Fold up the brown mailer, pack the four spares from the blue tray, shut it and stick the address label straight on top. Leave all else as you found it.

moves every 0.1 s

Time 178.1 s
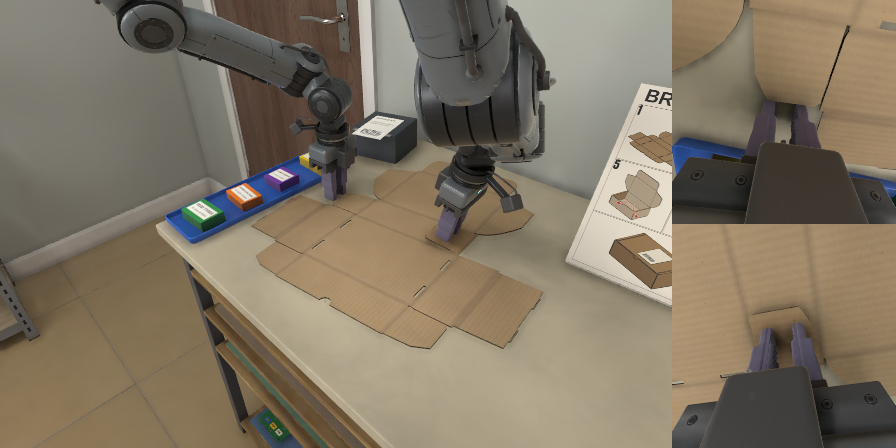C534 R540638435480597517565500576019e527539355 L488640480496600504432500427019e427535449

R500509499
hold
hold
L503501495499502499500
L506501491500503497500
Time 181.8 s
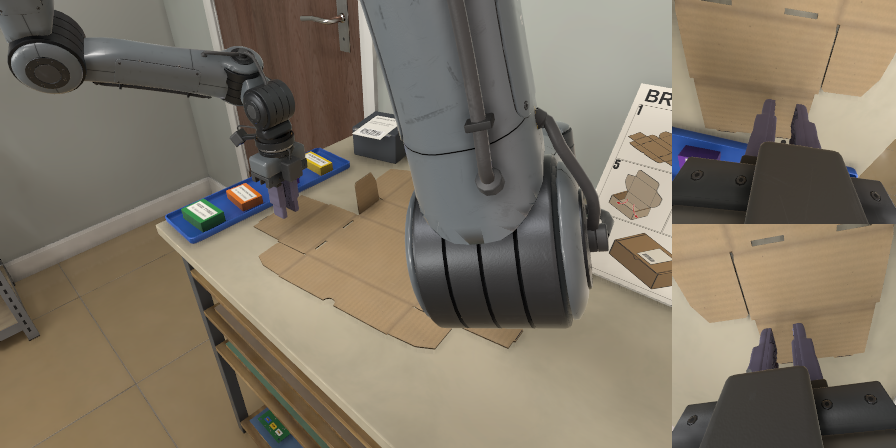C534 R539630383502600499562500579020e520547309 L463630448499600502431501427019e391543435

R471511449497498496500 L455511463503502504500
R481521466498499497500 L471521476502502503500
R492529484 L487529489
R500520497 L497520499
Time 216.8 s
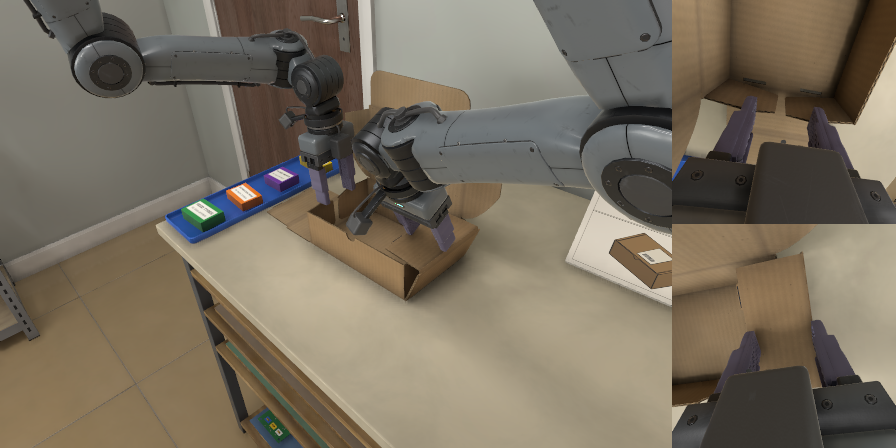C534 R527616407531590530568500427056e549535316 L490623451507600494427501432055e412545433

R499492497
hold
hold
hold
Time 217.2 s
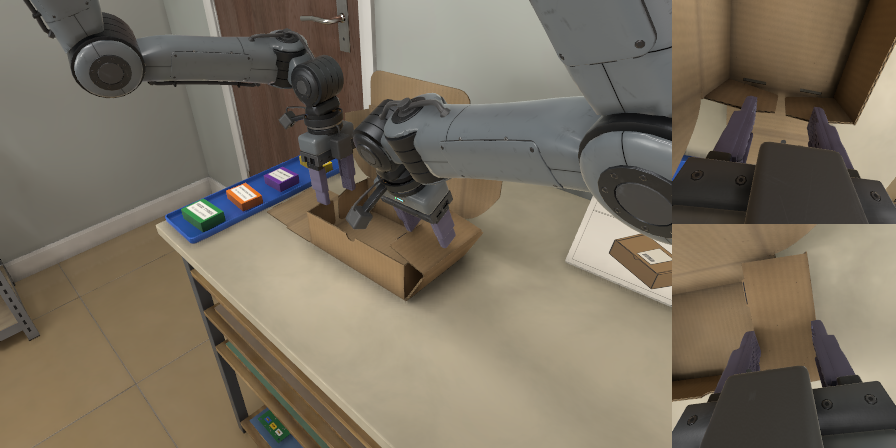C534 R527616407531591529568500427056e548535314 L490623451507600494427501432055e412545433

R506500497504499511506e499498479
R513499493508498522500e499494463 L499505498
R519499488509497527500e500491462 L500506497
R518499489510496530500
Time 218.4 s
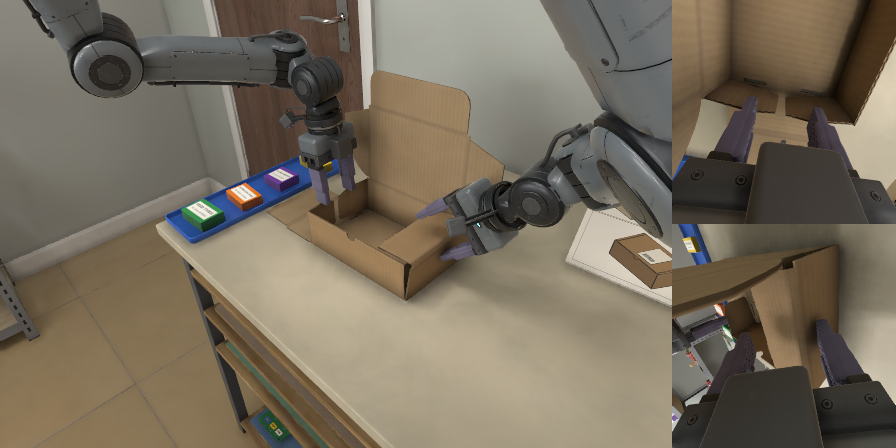C534 R529620412450568554546574450066e548535312 L490623451507600494427501432054e412545433

R492507509483502481490
R497509505481504473500
R500511502484506468486 L499506498
R502514503490507466500e489507508 L499505497
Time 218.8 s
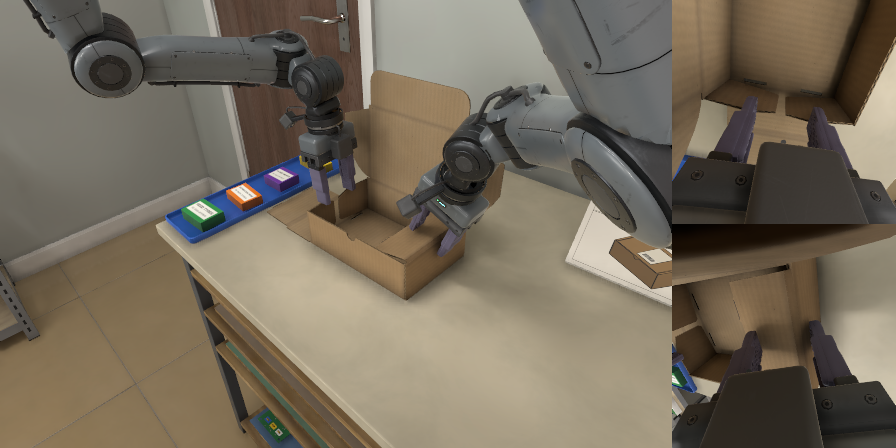C534 R529624414487593535564535432052e546537316 L490623451507600495427501432055e412545433

R501515502497507468500e495504508 L498504497
R501515501502506472500e501500510
R501514499505504474500e503499517 L499503498
R503512498505502475500e502498528
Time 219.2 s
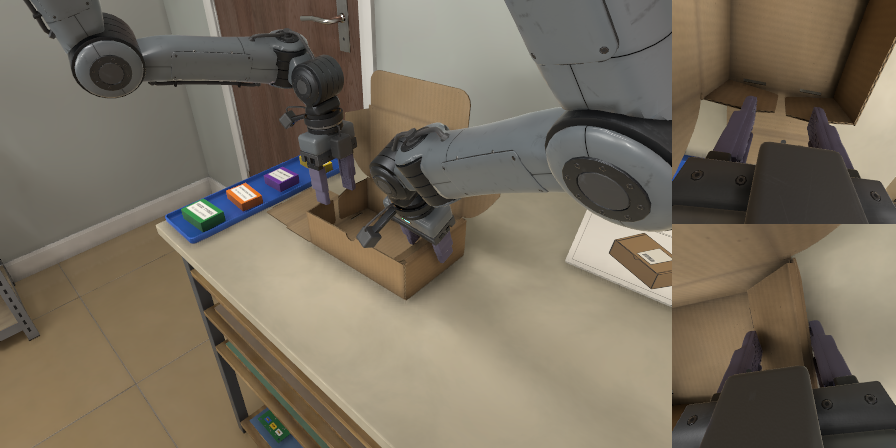C534 R529630415529589536568507427052e546537322 L490622451507600494427501432056e412545433

R505511497502501475497e498499537
R508510496495500477500
R508509493486500480476 L499503498
R508504491488500487500
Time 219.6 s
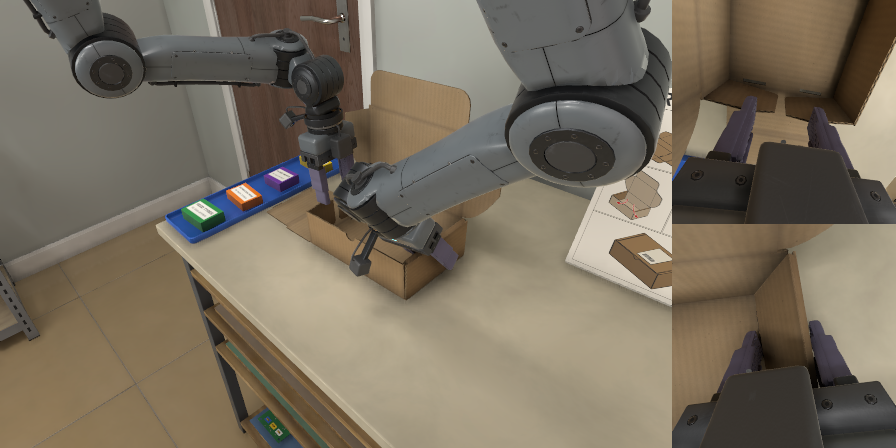C534 R532634413555579526566478428050e542538337 L490622451507600494427501432056e412545433

R508499491495500495464
R507499491
hold
hold
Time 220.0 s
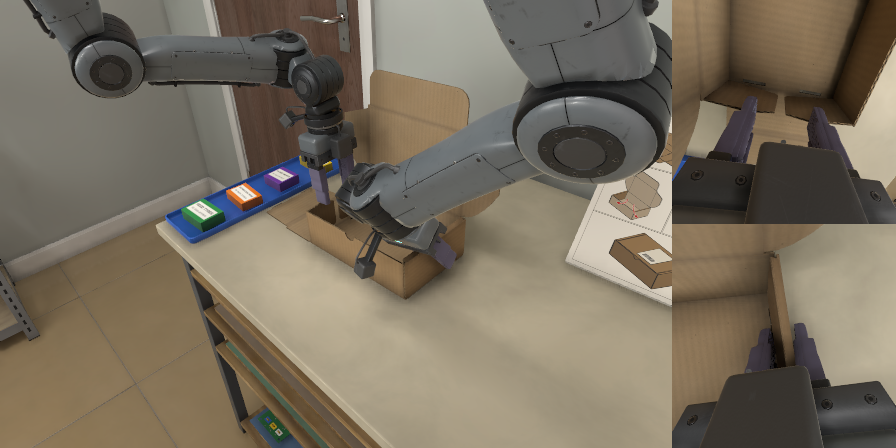C534 R534633411556579526566477429022e544537337 L490622451507600494427501432055e412545433

hold
R501501498498501498500
hold
hold
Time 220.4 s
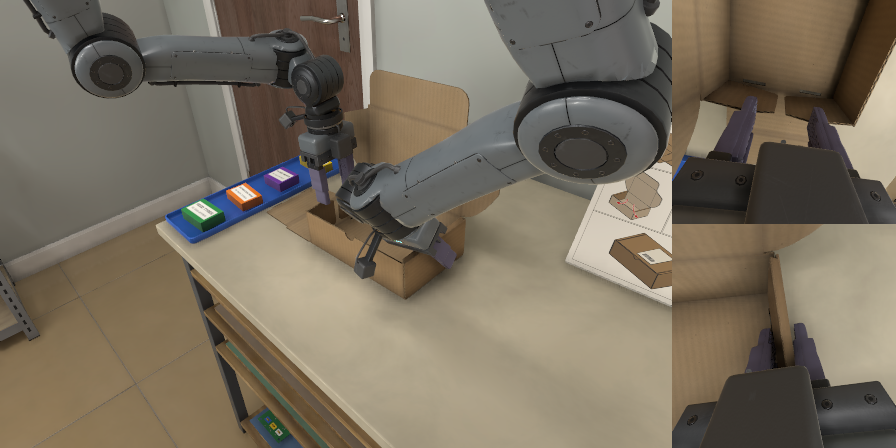C534 R534633411556579526566477429022e544537337 L490622451507600494427501432055e412545433

R500506499501501501500
R500511500503500503500
R500513500503500502500
R500515499501501501500
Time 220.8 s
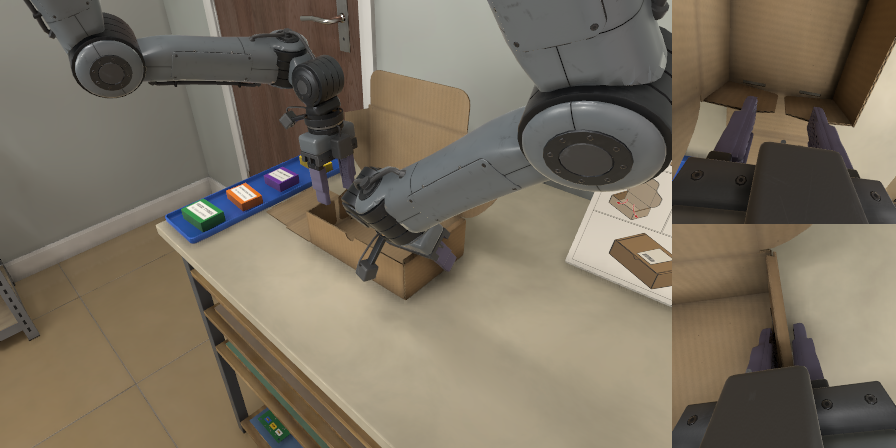C534 R534634411552580530567484427021e544537334 L490622451506600494427501432055e412545433

R500515499
R500515500501500499500
R500515500502499499500
R500514501
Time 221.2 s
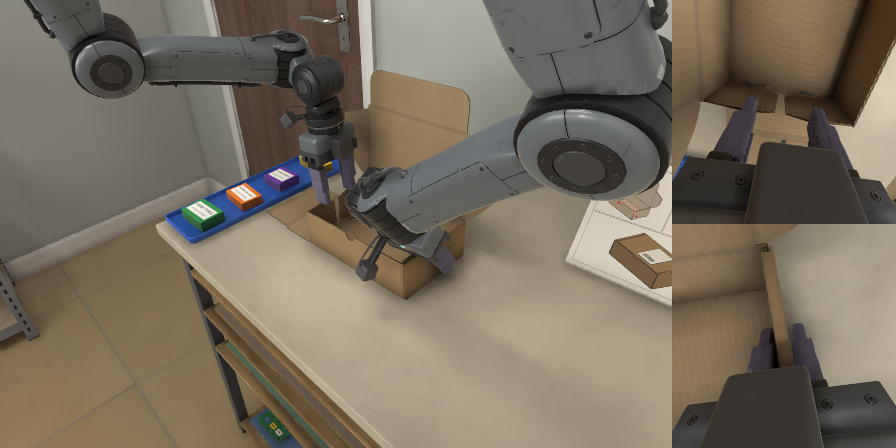C534 R534636411550582529566486426020e543538333 L490622451506600494427501432055e412545433

R500513501502498497506
hold
hold
hold
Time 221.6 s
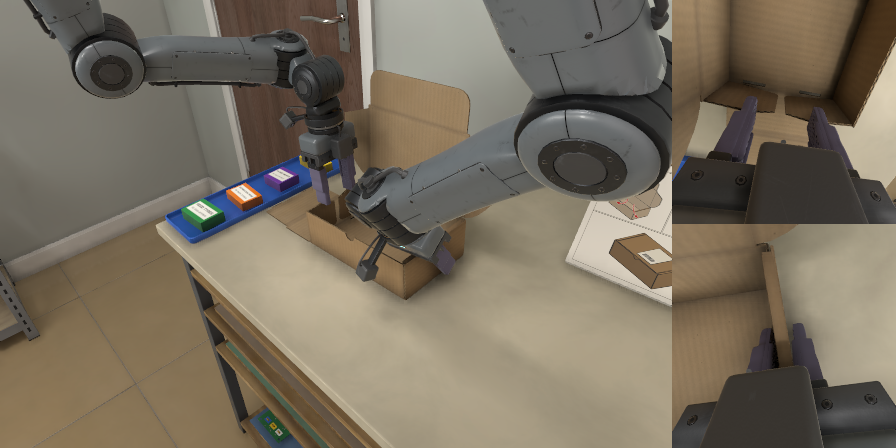C534 R533636411549582530566486427020e543538333 L490622451506600494427501432055e412545433

hold
hold
hold
R501513500501499497510
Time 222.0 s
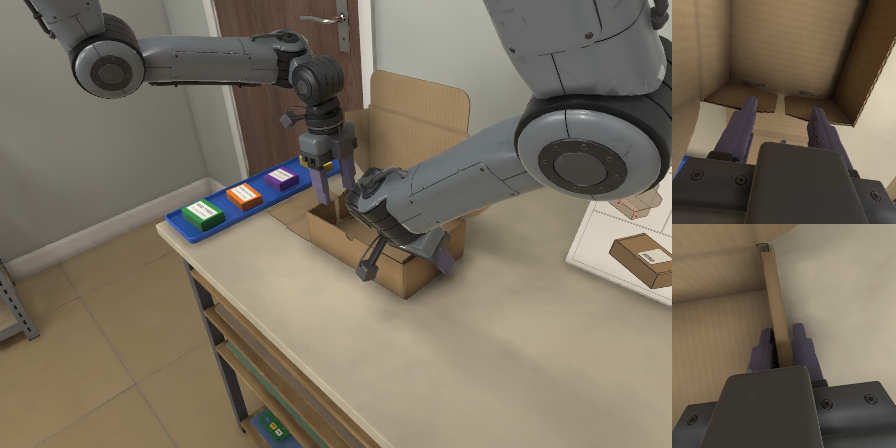C534 R533636411549582530567486427026e543538333 L490622451506600494427501432055e412545433

R500513500501499497504
R501512501502499497500
R501514501
R502515500503500497500
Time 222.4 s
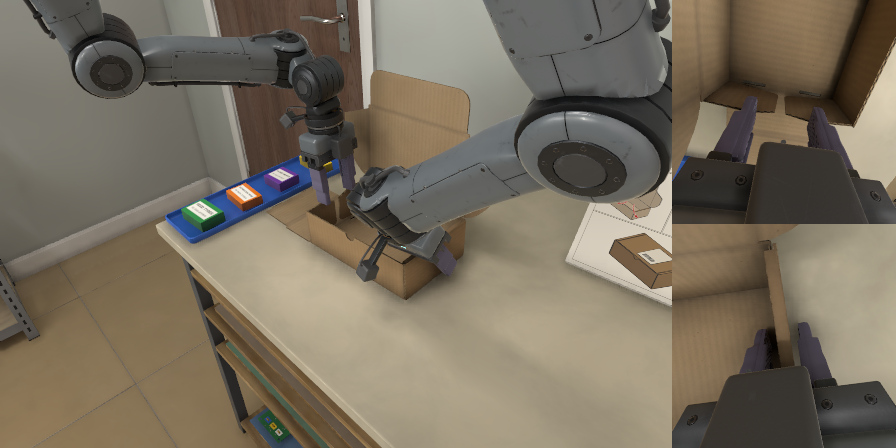C534 R533636411548583530568487428026e543538332 L490622451507600494427501432055e412545433

R502516500
hold
hold
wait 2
R502508500505501497506
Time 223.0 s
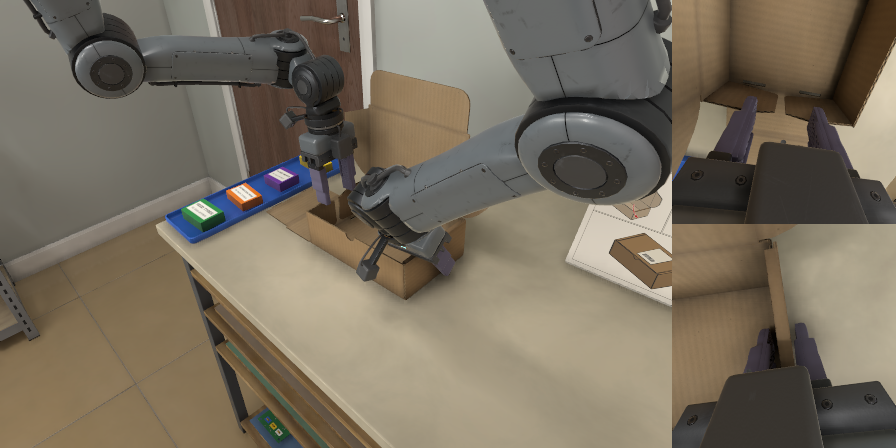C534 R533636411547583530568488428024e543538332 L490622451507600494427501432055e412545433

R502500500506501498500
R502493499507501499500
R502488500507501500500e511492499
R501490500504500500500
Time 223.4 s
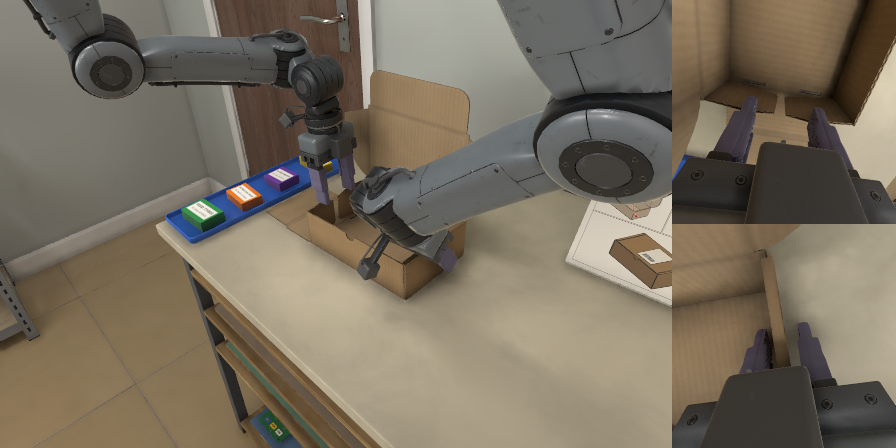C534 R533633411546581536567494426030e546537330 L490622451506600494427501432055e412545433

hold
R498500500501500500500
R499501500
hold
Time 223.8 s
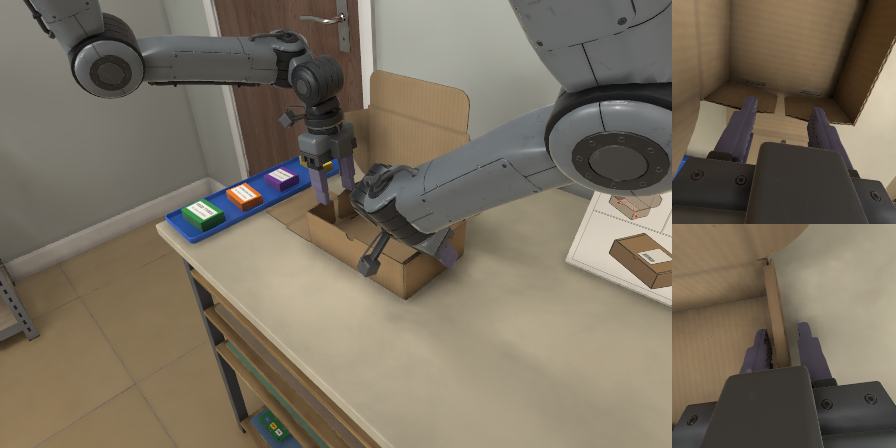C534 R533632412546581537567495426030e547536330 L490622451506600494427501432055e412545433

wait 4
R500501499
hold
hold
R494485495496500506528
R489469492493500512500
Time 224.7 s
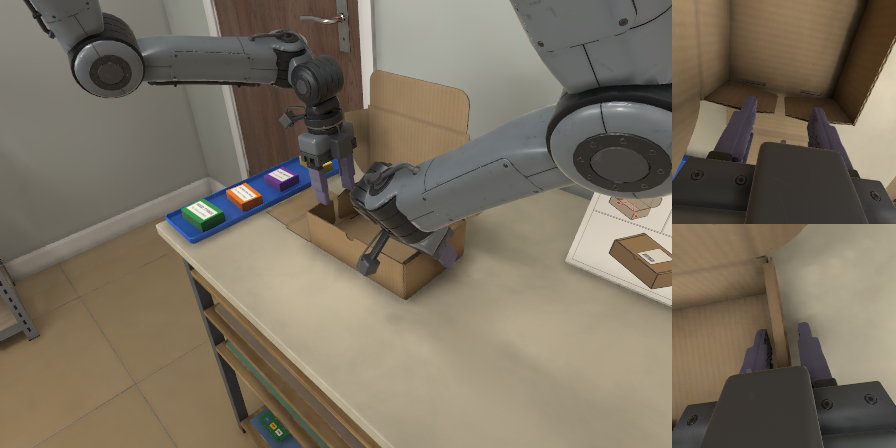C534 R532630411543583535568496426030e548536327 L490622451506600494427501432055e412545433

R490462490492500513500
R489464494492500513534e485508467 L498501500500500500465
R488477512491500512500e464520492 L492492508501500501500
R488492529489500511500e444530520 L486482518502501502500
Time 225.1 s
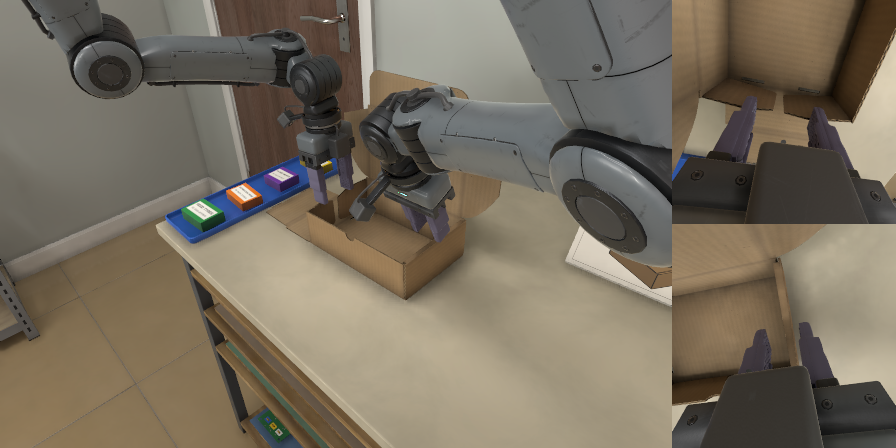C534 R528616409528592526568500427032e541540315 L489622451506600494427500432055e411545433

R485509533489501511500e445525536 L478482531503501503500
R488527525492500509500e468512538 L466495540503501504500
R493542515495500506500 L461513542504502505500
R497550507 L463531538506505506500
